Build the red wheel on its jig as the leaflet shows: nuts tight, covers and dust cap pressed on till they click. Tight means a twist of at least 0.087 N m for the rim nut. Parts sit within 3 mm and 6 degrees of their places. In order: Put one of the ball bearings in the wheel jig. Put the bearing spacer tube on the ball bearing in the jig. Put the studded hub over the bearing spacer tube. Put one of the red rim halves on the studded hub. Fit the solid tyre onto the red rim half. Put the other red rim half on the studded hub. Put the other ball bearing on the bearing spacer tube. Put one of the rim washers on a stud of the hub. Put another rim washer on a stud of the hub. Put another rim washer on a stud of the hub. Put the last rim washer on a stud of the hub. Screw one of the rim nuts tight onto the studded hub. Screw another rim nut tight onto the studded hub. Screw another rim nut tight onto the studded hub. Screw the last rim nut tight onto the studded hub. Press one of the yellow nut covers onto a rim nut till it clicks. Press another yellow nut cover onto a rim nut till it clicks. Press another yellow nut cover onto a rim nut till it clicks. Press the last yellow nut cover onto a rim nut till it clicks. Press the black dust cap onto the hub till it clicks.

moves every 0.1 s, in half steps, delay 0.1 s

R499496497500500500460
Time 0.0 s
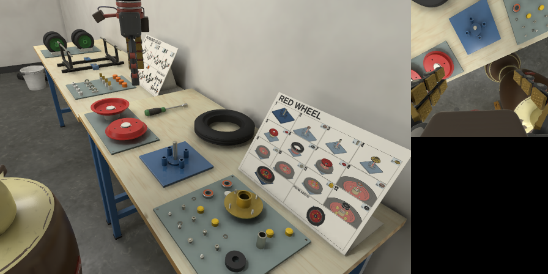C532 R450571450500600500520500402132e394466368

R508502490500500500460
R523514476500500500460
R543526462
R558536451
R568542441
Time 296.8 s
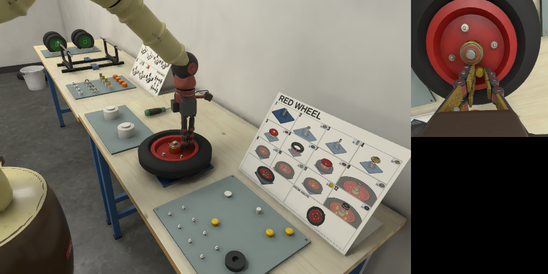C532 R485636466501600501464499593019e422500414

hold
hold
hold
R497506497
R497500497
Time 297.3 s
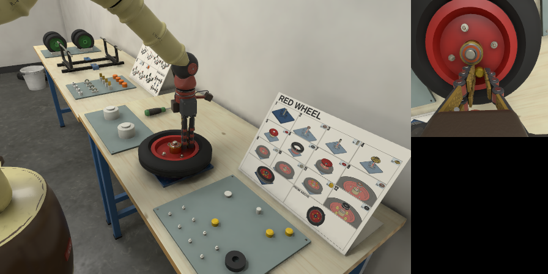C532 R485636466500600501465500594019e423500415

R497496497
hold
R499496497
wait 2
R499496497500500500514
R499496497500500500505
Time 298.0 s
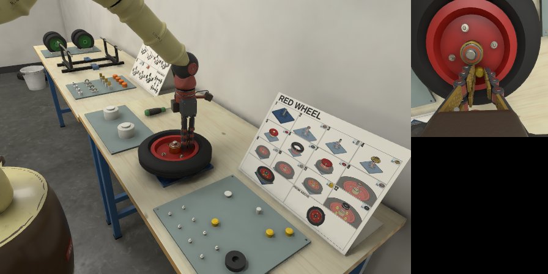C532 R485636466500600501464499593019e422499414

hold
hold
hold
hold
hold
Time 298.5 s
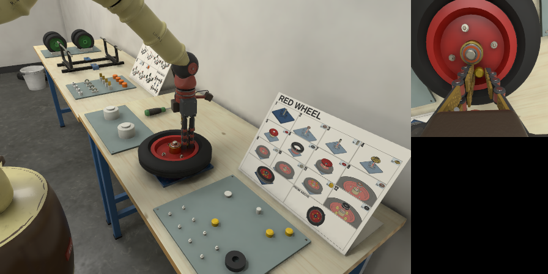C532 R485636466500600501464499593024e422499414

hold
R499496497500500500487
hold
hold
hold
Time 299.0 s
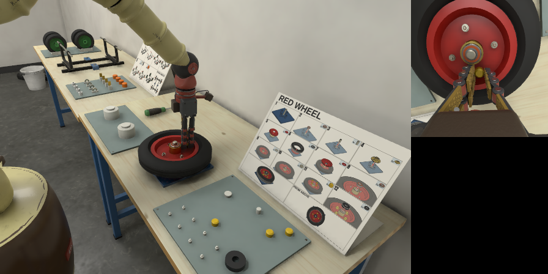C532 R485636466500600501464499593019e422499414

hold
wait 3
R499490497
R499482497
R499478497500502500500
R497480497
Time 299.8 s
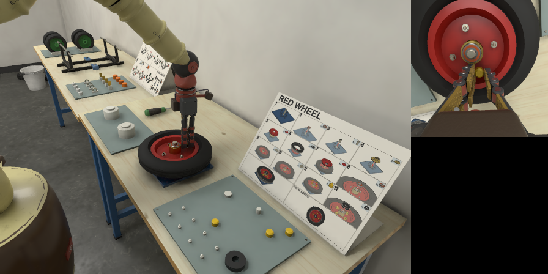C532 R485634466500600501464499593019e422499414

hold
R499492497
hold
hold
R499500497
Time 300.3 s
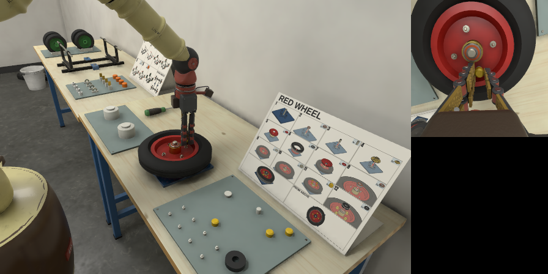C532 R485632465500600500465500594019e421498413

R499504497
R499512497
R499516497
R499514497
R498506499
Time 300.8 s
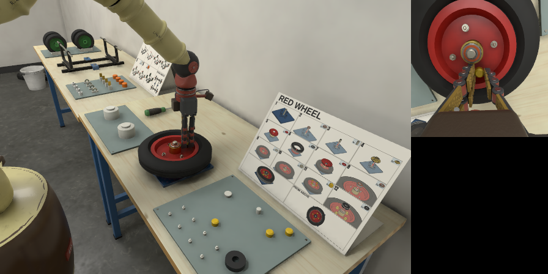C532 R485635465500600500465500594019e422499414

R498500499501500498500
hold
hold
R497498497
hold
R499500496
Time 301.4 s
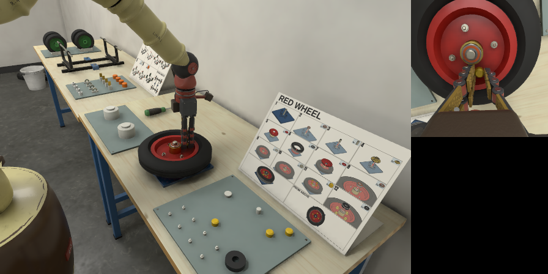C532 R485636466500600500465500594019e422499414

R499502497
R499506497
R499510497
R499512497
R499512497
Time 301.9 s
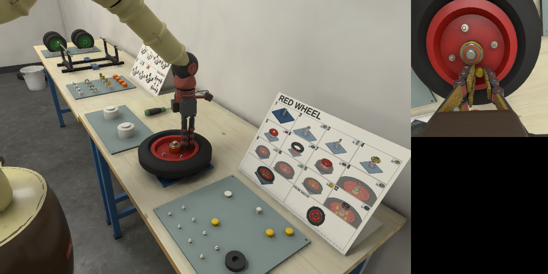C532 R485636465500600500465500594019e422500414

hold
hold
R499504497
R499500497
R499496497
hold
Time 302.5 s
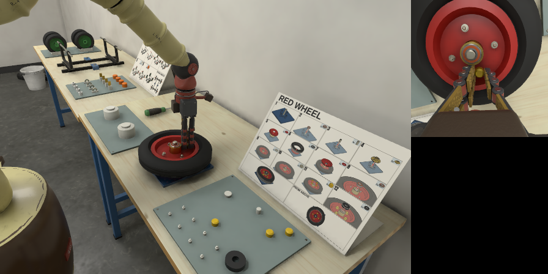C532 R485636466500600500465500594019e423500415

hold
hold
R499496497500500500515
R499496497500500500505
hold
hold
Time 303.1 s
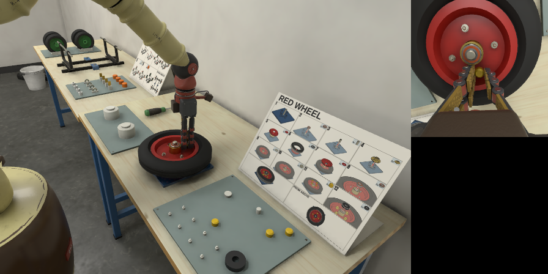C532 R485636465500600500465500594019e422499414

hold
hold
hold
hold
R499470497
R501446496500500500504
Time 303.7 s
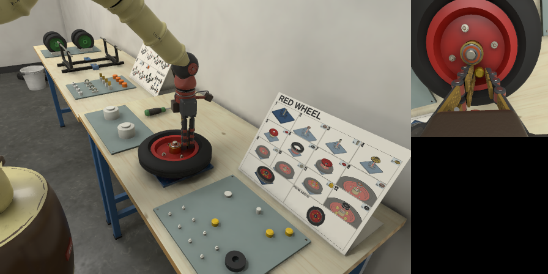C532 R485636465500600500465500594023e422499414

R509432486
R518438473500502500500
R534458457500512500500
R546484442500524500500
R560502428500530500500
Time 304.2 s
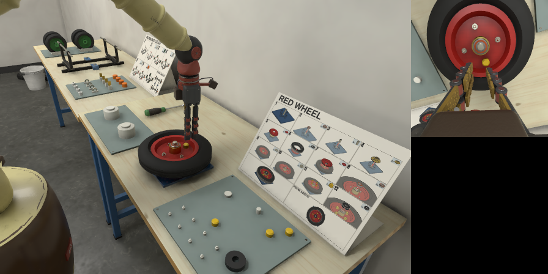C532 R489622460500600500469500595028e420494408

R569508419500530500500
R571510413500530500500
R570510412498530499500
R569510414499530497500
R569512414499530497500
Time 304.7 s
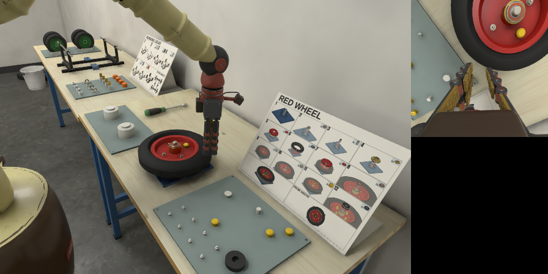C532 R510625437499600501498499600028e432498399

R571510415499530497500
R571512413498528499500
R571512413500528500500
R571512415501530498500
R571512415499530497500
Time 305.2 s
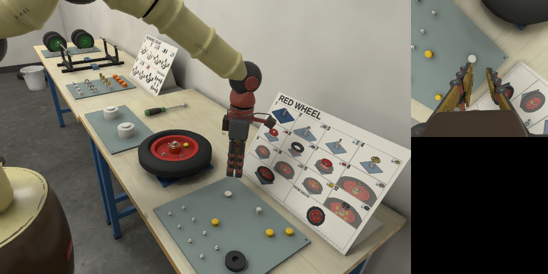C532 R527629417499600501523499597028e442504391

R569512414499530497500
R569512414499530497500
R571512415499530497500
R570510417498528499500
R565512419500526500500
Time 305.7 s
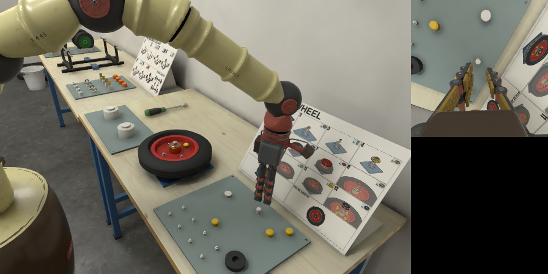C532 R547633395500600501549499587028e454515381

R553514434501522498500
R536520451499518497500
R520528473499510497500
R508532490
R501522498
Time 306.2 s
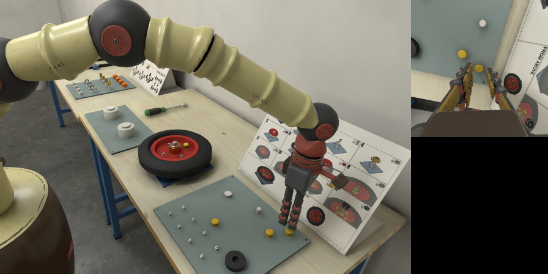C532 R560639380500600501564500577028e463527374

R498506499
hold
hold
hold
hold
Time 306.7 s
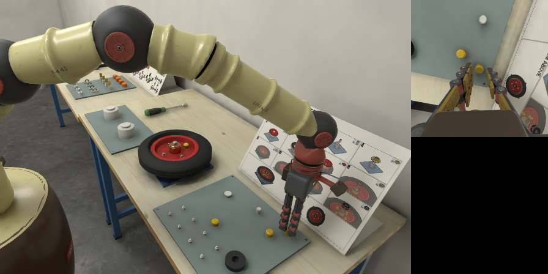C532 R560642379500600501564499577028e464528374

hold
R497496503
hold
R497496501
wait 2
R499504497
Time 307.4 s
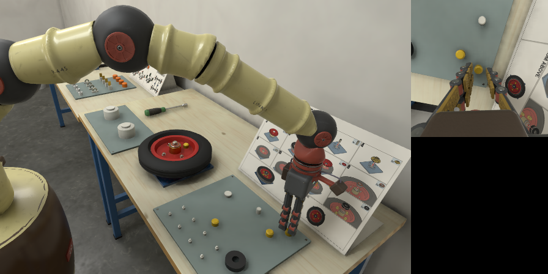C532 R560642380500600501564499577028e464528374

R497514497
R497520497
R498518499
R498510499
hold
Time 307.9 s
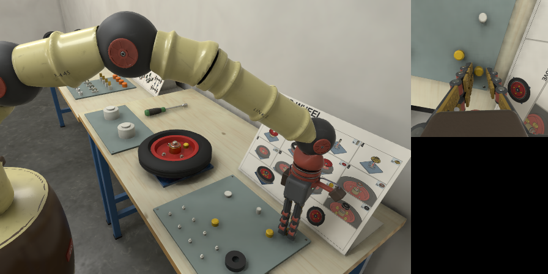C532 R560647379500600501564499577028e465531374

hold
R496496499500502500483
hold
hold
hold
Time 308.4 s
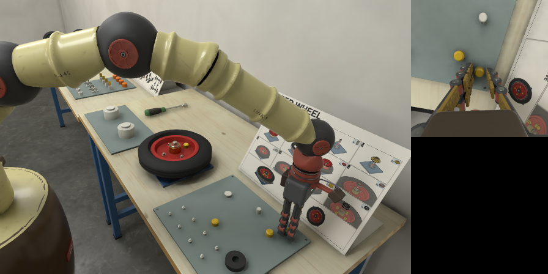C532 R560647379500600501564499577028e465531374

R497496501
hold
hold
hold
hold
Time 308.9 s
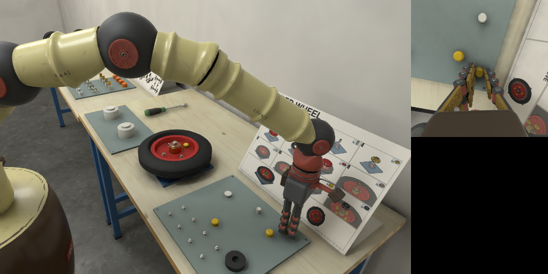C532 R560647380500600501564499577019e465531374

hold
R493476502
R486458510
R469452527
R449464548
R435472564
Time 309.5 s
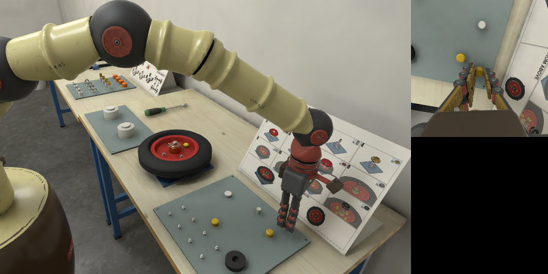C532 R557641382501600501564499577018e461525375

R427476574
R422476576
R420474575
R421474574
R421474574
